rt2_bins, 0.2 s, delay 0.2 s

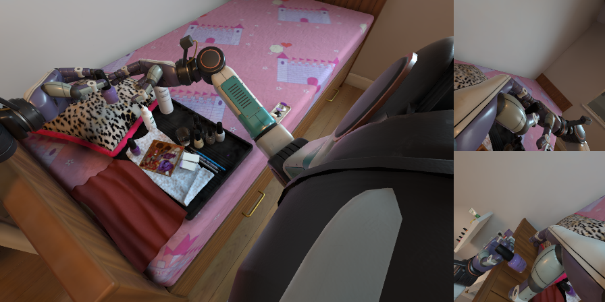R 573 -250 285, 13 98 -15, 99 -14 -4, 93, tips 15 -8 122, 24 102 120, 6 103 123, -8 31 78, -18 32 70. L 582 -210 329, -47 -87 -12, -88 47 0, 14, tips 15 -32 122, 24 -60 122, 6 -61 122, -8 -29 64, -17 -31 56. Camera 117 -58 614, 36 -47 -81, -79 -61 0

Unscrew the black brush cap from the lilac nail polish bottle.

0 127 130 129 128 128 128 75 128 133 128 128 124 129 128 123 128 128 128 128 128 128 128 127 127 128 128 128 128 255 128 128 128 128 128 128 128 128 128 128 128 128 128 128 128
